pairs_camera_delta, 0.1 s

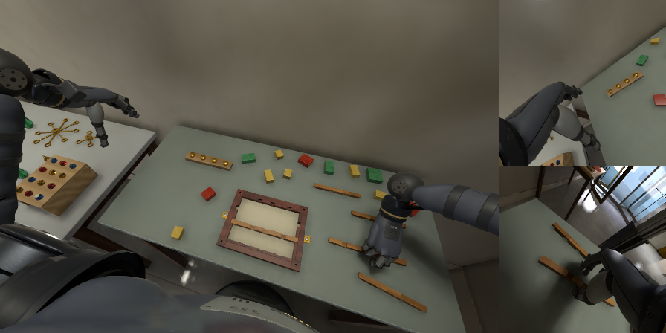R 368 250 570, 0 60 80, -31 76 -57, 34, tips 14 22 125, 24 71 126, 6 71 125, -10 40 66, -22 39 59. L -345 -104 510, 0 60 80, -28 76 -58, 96, tips 15 12 123, 21 -106 124, 4 -106 125, -13 -107 122, -28 -104 102. Base. Camera 633, 0 -60 -80

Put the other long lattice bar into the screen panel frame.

R: position x=+0 y=+4 z=+6 rotation rx=+0.0 ry=-0.1 rz=+0.0 grip=-1 thumb thumb_x=+0 thumb_y=+0 thumb_z=+0 index index_x=+1 index_y=+0 index_z=+0 middle middle_x=+0 middle_y=-1 middle_z=+0 ring ring_x=+0 ring_y=+0 ring_z=+0 little little_x=+1 little_y=+0 little_z=-1 | L: position x=+0 y=+0 z=+0 | base forward=+0 left=+0 turn_left=+0.0
